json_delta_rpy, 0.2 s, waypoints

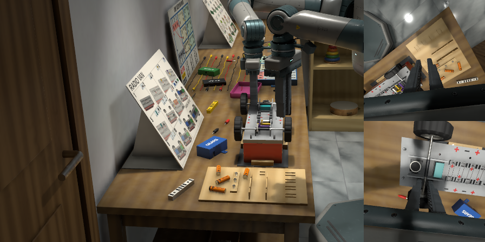R 536 -23 114, 0 0 -100, 35 94 0, 16. L 574 377 221, -1 0 -100, 75 67 -1, 16. Base. Camera 1076 1739 760, -14 -92 -36, -98 18 -6

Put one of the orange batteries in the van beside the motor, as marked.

{"right": {"position": {"x": -11.3, "y": -74.4, "z": 83.3}, "rotation": {"roll": 0.1, "pitch": -0.1, "yaw": -0.2}}, "left": {"position": {"x": 122.3, "y": -63.0, "z": -76.4}, "rotation": {"roll": 0.2, "pitch": -0.5, "yaw": -39.8}, "grip": 0.23}, "base": {"forward": 0.2, "left": -0.9, "turn_left": 0.0}}
